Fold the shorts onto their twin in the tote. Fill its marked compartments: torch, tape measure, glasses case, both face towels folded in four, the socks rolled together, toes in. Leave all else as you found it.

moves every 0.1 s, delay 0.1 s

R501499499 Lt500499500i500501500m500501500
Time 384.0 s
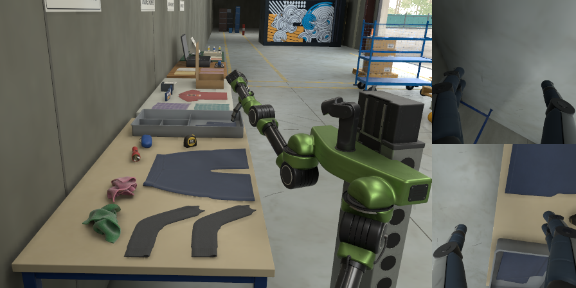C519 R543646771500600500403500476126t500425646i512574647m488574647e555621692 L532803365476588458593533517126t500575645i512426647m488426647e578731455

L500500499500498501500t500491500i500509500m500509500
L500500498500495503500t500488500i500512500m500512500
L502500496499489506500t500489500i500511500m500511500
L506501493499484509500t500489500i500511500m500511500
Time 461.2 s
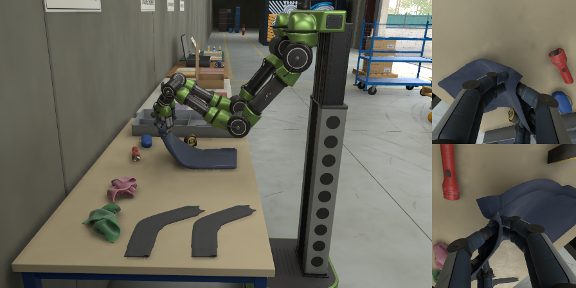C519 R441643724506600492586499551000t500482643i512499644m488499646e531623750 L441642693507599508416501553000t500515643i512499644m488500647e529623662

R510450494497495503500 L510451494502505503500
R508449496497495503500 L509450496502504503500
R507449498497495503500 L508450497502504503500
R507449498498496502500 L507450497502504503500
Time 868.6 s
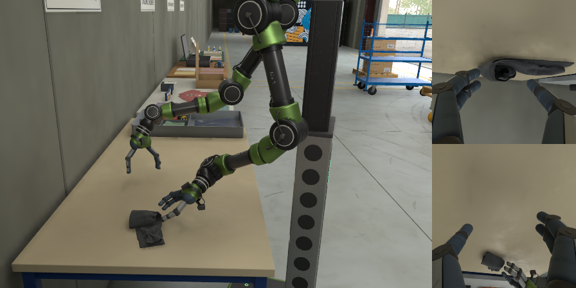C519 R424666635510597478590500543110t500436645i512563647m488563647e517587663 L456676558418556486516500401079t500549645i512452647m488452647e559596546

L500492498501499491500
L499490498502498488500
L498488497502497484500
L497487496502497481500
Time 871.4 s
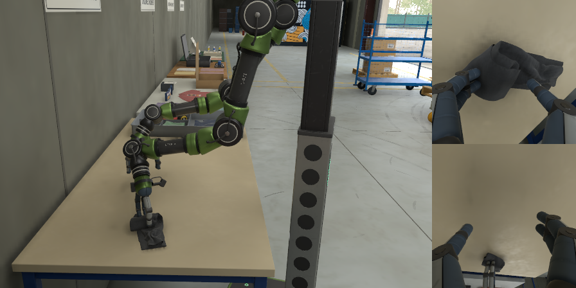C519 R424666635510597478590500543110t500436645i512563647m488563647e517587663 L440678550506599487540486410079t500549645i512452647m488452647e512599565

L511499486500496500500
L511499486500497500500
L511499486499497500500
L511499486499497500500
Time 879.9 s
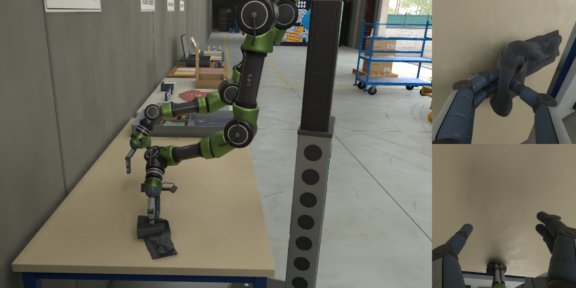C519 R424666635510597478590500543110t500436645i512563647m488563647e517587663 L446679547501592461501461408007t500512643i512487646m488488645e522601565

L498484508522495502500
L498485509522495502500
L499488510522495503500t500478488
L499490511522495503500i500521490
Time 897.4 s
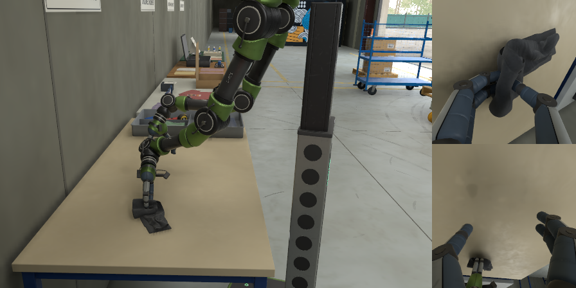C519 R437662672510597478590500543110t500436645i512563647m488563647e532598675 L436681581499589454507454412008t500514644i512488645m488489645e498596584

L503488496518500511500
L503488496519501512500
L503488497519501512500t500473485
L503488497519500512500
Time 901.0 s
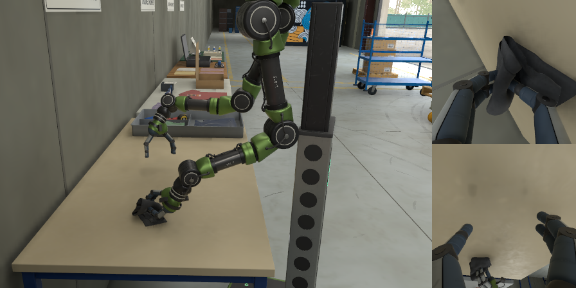C519 R437662672510597478590500543110t500436645i512563647m488563647e532598675 L441678572428549549516581443008t500511643i512486647m488487647e557602567

L504502495499494493500
L503501496499495494500
L502501497499496495500
hold
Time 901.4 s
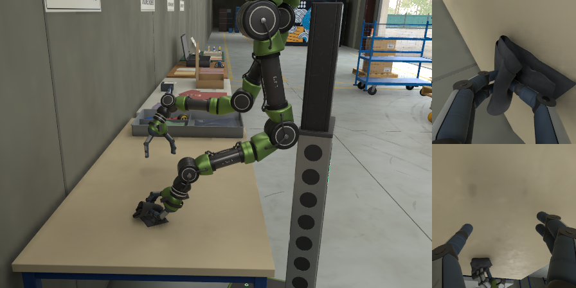C519 R437662672510597478590500543110t500436645i512563647m488563647e532598675 L442679570429555543526578443008t500511643i512486647m488487646e557602566

hold
L501499500500500500500
hold
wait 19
L502498499498500496500t500481490i500519491m500517492
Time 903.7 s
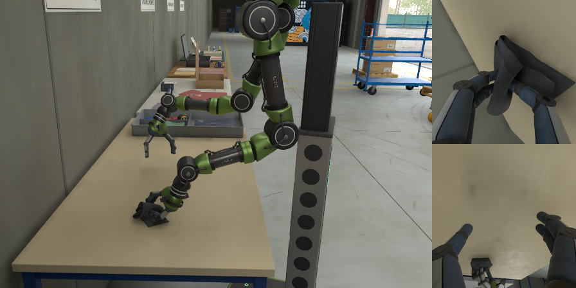C519 R437662672510597478590500543110t500436645i512563647m488563647e532598675 L442679569429557542528577443008t500511643i512486647m488487646e557602566

L502497498495501491500t500493497i500507496m500505497
L502496496492502485500t500514502i500489500m500487500
L503496494490502481500t500525502i500479500m500478500
L503496493488502479500t500525501i500478500m500477500
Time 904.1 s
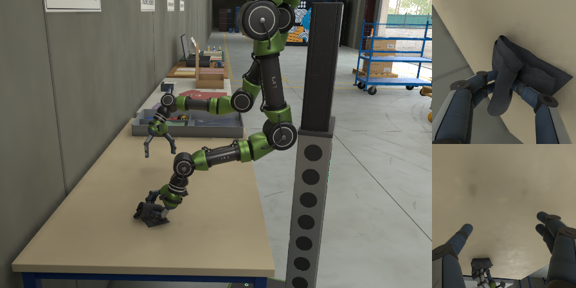C519 R437662672510597478590500543110t500436645i512563647m488563647e532598675 L443678569436566539535570438021t500519644i512481646m488481646e555602565

L504496492487502478500t500516500m500486500
L505496492487502478500t500505500i500494500m500495500
L505497492488503478500i500499500
L506498491488503478500i500501500
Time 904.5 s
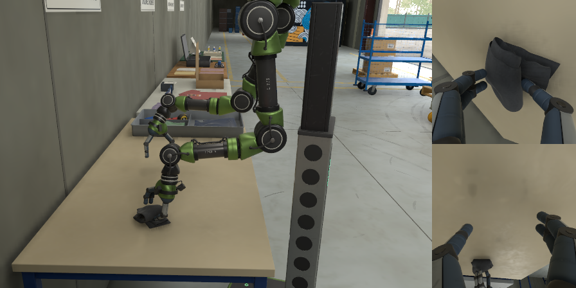C519 R437662672510597478590500543110t500436645i512563647m488563647e532598675 L444678566455584529548550428058t500538645i512463647m488464646e547604563

L506498490488503478500
L506497489489502479500
L506498489489502481500
L506498488491501483500
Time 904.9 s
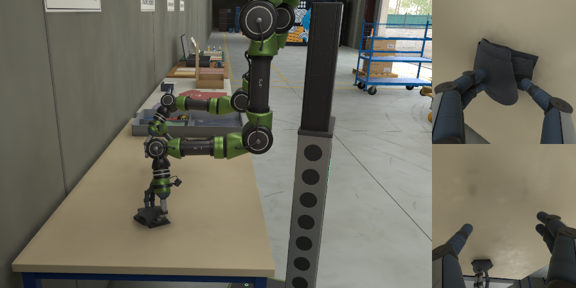C519 R437662672510597478590500543110t500436645i512563647m488563647e532598675 L446678562477596517554527421057t500538645i512463647m488464646e536605562

L507498488492502486500
L508498488494501488500
L508499488495501491500
L508500488
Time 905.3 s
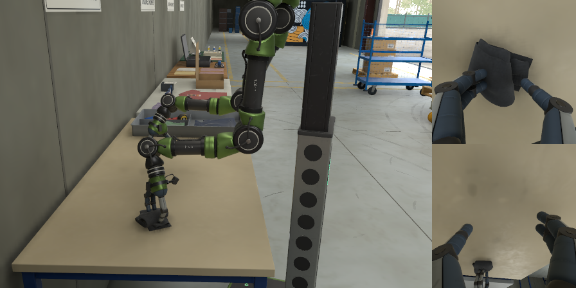C519 R437662672510597478590500543110t500436645i512563647m488563647e532598675 L448677558493599508556511418057t500538645i512463647m488464646e528605563

L509501488
L509501488499500499500
L508500489
L507500491
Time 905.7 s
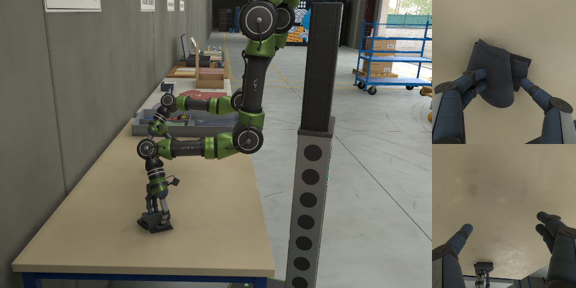C519 R437662672510597478590500543110t500436645i512563647m488563647e532598675 L451678554496600506556507418057t500538645i512463647m488464646e528605563

L505500492
L504500494i500501500
L503499495
hold
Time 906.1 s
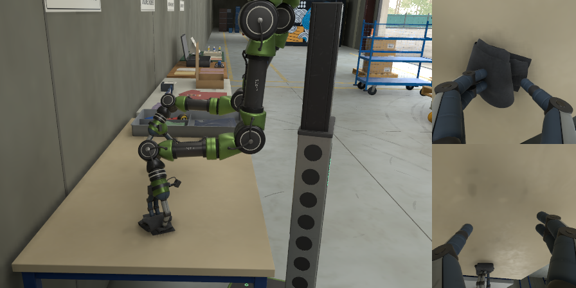C519 R437662672510597478590500543110t500436645i512563647m488563647e532598675 L452678551496600506556507418057t500538645i512463647m488464646e529605563

hold
Li500501500
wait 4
L501500501
hold
hold
hold
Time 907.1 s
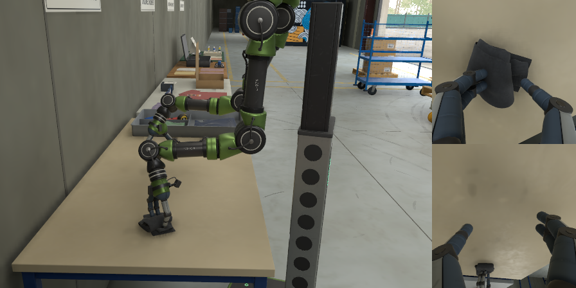C519 R437662672510597478590500543110t500436645i512563647m488563647e532598675 L452678551496600505556507417057t500538645i512464647m488464646e530605563

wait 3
L501499500500501500500t500499500i500502500m500501500
L499498500497506498500t500491500i500509500m500509500
L496497500493512496500t500488500i500512500m500512500
L494496501490516494500t500488500i500512500m500512500
L493496502488518493500t500488500i500512500m500512500
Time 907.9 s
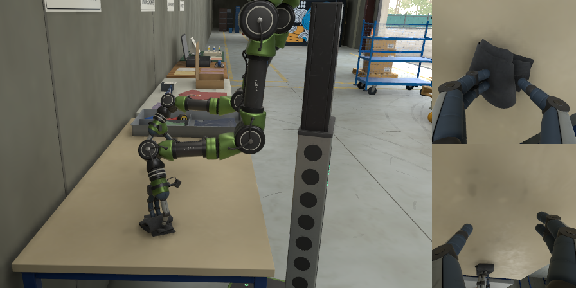C519 R437662672510597478590500543110t500436645i512563647m488563647e532598675 L452677551498600503552504415043t500531645i512470647m488470647e529605563

L494496504486517493500t500497500i500501500m500501500
L494495505484516493500t500488496i500510497m500509497
L495495506483514493500t500478491i500518494m500518494
L496496506483511494500t500472486i500524491m500523491
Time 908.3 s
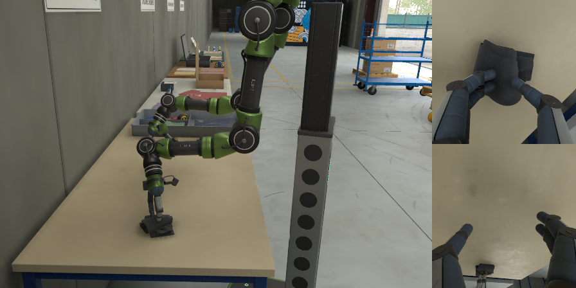C519 R437662672510597478590500543110t500436645i512563647m488563647e532598675 L450676552504599487534487407024t500520645i512479646m488479646e525605564

L497497507484508495500t500480490i500518493m500518494
L498498507485505496500t500492497i500510497m500509498
L499499506489504497500t500498501i500505499m500503500
L499500505493503498500t500501503i500502501m500500501
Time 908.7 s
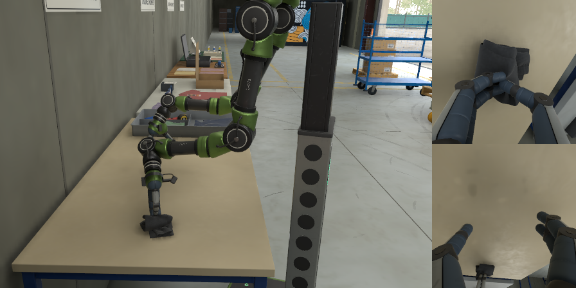C519 R437662672510597478590500543110t500436645i512563647m488563647e532598675 L448675553508594468523467408000t500501637i512494642m488496642e521605566

L500501503499502500500t500503503i500500501m500498501
L500501502505501501500t500504503i500498501m500497502
L501502501512500503500t500505503i500498501m500497502
L501503499518500505500t500505503i500497502m500497502
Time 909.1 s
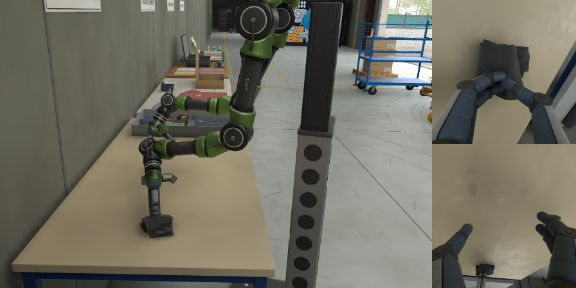C519 R437662672510597478590500543110t500436645i512563647m488563647e532598675 L448675555508593464520463409000t500504641i512494644m488493643e519604566

L502503498522500506500
L502502497523500507500t500503501i500498501m500498501
L502502497524500506500t500502501
L502502497523500506500t500502501
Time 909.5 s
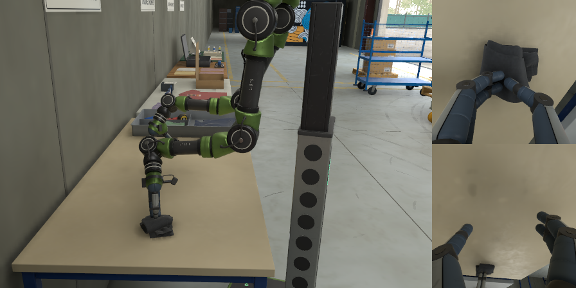C519 R437662672510597478590500543110t500436645i512563647m488563647e532598675 L448677555503599485521485403001t500509644i512492645m488491645e526605564

L501502497523500506500i500499501m500499501
L502503497521500506500
L501502498515500505500t500501501i500499501
hold
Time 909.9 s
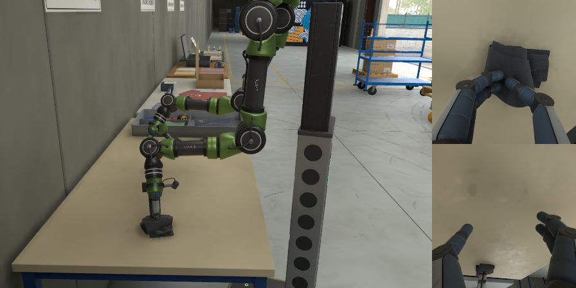C519 R437662672510597478590500543110t500436645i512563647m488563647e532598675 L448678554498599512521512403004t500511644i512490646m488489646e531605563

hold
hold
hold
L501498499507501502500
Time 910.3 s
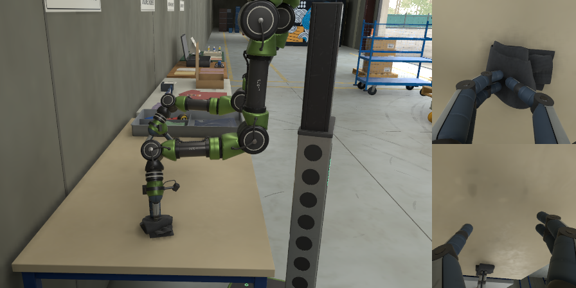C519 R437662672510597478590500543110t500436645i512563647m488563647e532598675 L448678554496598519521519404004t500511645i512490647m488489647e532605563

L501497498515502504500t500510501i500490501m500490501
L502497498520502505500t500526502i500474502m500474502
L502497499521501506500t500532500i500467500m500469500
L501497500517500505500t500530499i500473499m500474499
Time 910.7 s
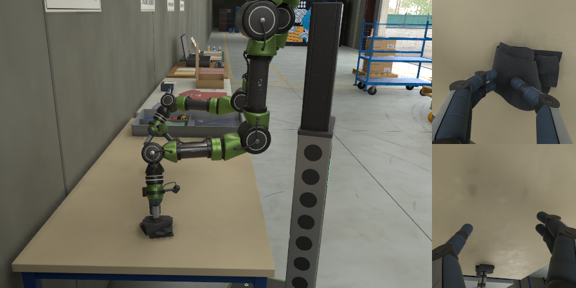C519 R437662672510597478590500543110t500436645i512563647m488563647e532598675 L448677554494594534518534408035t500526647i512475648m488474648e533605563

L501498500513500504500t500525497
L501499502t500521497i500493499
L501501503502500500500t500517498
L501502505498500499500t500514499
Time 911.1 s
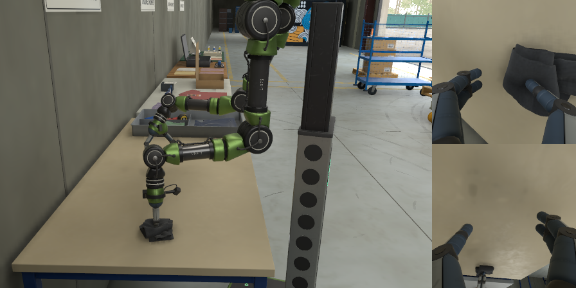C519 R437662672510597478590500543110t500436645i512563647m488563647e532598675 L448675555490588546517547413077t500548644i512454647m488454647e534605563

L501503505496500498500m500499500
L500503505494500498500
L500503505493500498500t500508500
L500502506493500498500t500506501
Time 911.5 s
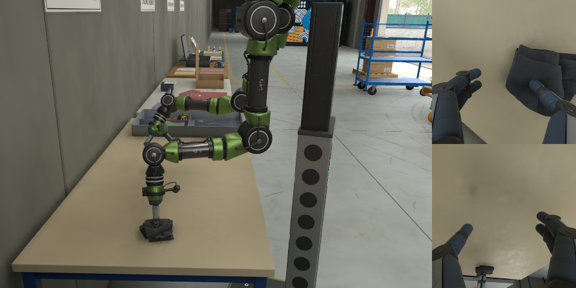C519 R437662672510597478590500543110t500436645i512563647m488563647e532598675 L447675556491591541517542411083t500553644i512453647m488454647e534605563

L501502506494500498500t500504501
L501502506494500498500t500502501
L500502505495500499500t500500501
L500502506495500499500t500498501
